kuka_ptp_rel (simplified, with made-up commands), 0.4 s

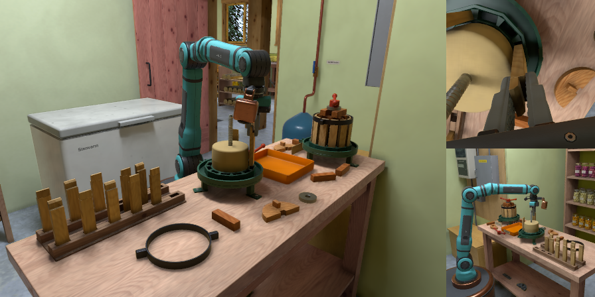R joints -29 5 90 0 84 39, 634 315 213, 0 0 -100, 17 98 1, 13. Base. Camera 1661 273 500, -95 -5 -32, -6 100 0

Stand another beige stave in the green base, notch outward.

PTP_REL {A1 0.08, A2 -0.03, A3 2.26, A4 0.00, A5 -2.23, A6 -0.08}
GRIP(0.0)
